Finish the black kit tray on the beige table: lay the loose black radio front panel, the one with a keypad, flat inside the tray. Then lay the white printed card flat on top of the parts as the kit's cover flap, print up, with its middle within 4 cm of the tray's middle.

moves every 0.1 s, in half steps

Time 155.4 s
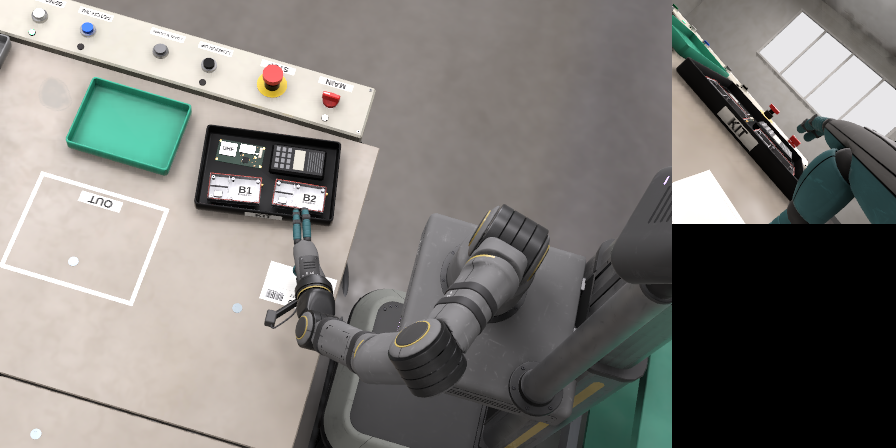C565 R536916428496585553494447584081t512469589i518610589m503611591e574824352

R568502475e526484489
R550500480t499500500m500499500
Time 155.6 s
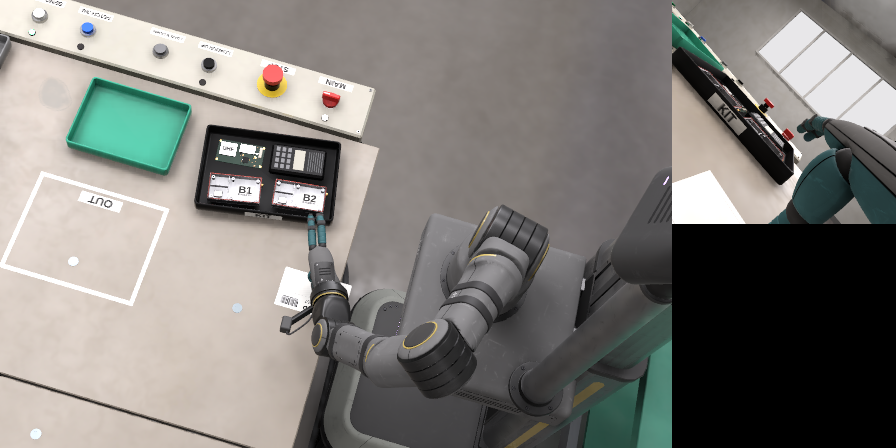C565 R542916425496585553494447584081t512469589i518610589m503611591e576822352

R531488486i500499501
R518474483t500502502i500497503m500497503
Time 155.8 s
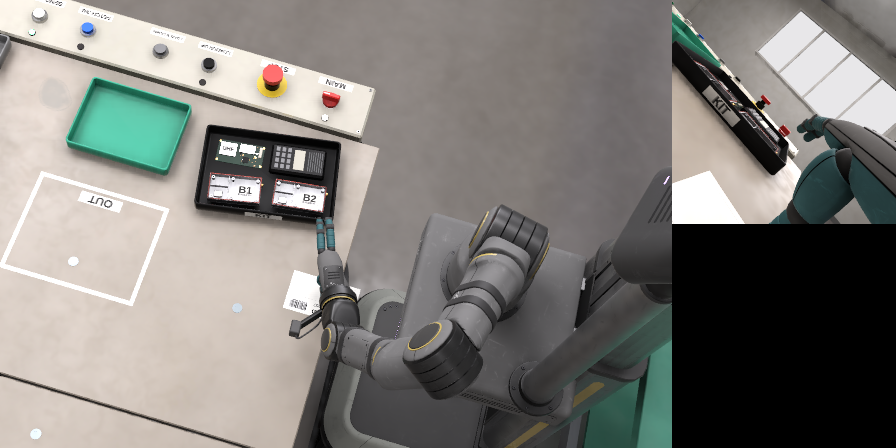C565 R545915424496584553494446584081t512469589i518610590m503610591e578821351

R515474460506500499500t500507507i500492507m500492507
R521484432512500501500t501511509i500488509m500488509
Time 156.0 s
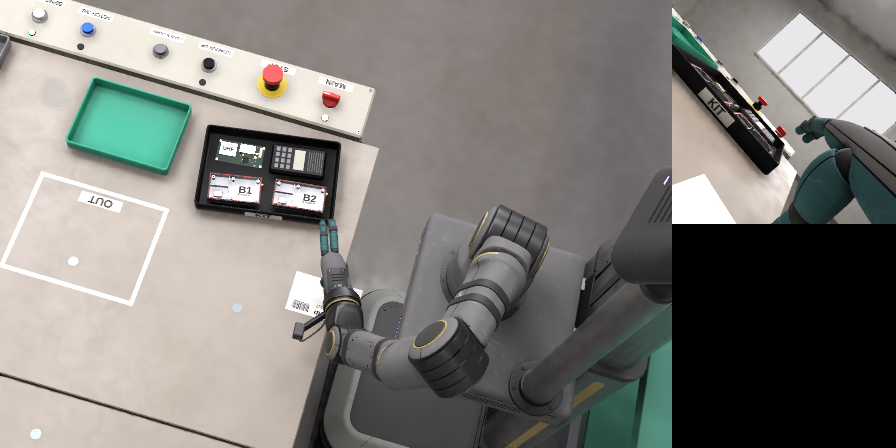C565 R546914422496584554494446584081t512470590i518608591m503609593e579818351

R526500404516500500500t501510507i500487509m500487509e523500488
R531508388518500500500t501507504i500487508m500487508e517516484
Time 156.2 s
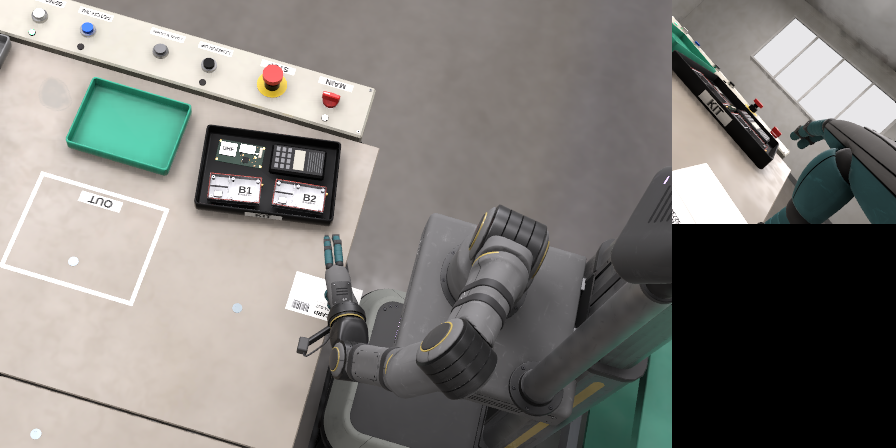C565 R548912416496582557494443582081t512477597i518601597m503601599e582818350

R532512386516500500500i500487506m500487505e506518490
R529512394516500500500t500504502i500486504m500487502e502524487
